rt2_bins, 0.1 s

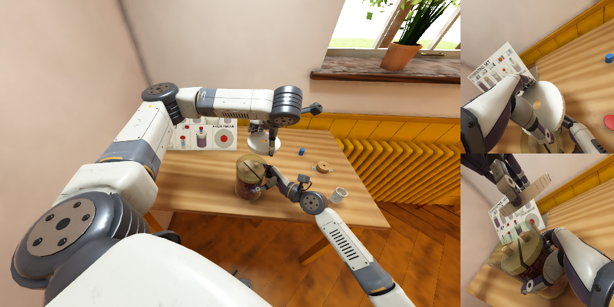R 469 190 92, -43 85 -31, 89 45 2, 96, tips 15 -17 119, 21 106 124, 4 105 125, -12 102 122, -28 102 104. L 549 202 213, 1 0 -100, -69 -72 -1, 96, tips 15 21 119, 21 -109 123, 4 -109 124, -12 -106 121, -28 -102 104. Base. Head 36 44. Camera 117 48 578, 58 42 -70, 58 -81 0

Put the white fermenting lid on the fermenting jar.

0 128 128 128 128 128 128 10 128 128 128 128 128 128 128 128 128 128 128 128 128 128 128 120 127 128 129 128 144 0 128 128 128 128 128 128 128 128 128 128 128 128 128 128 128 128 128 128 128 128
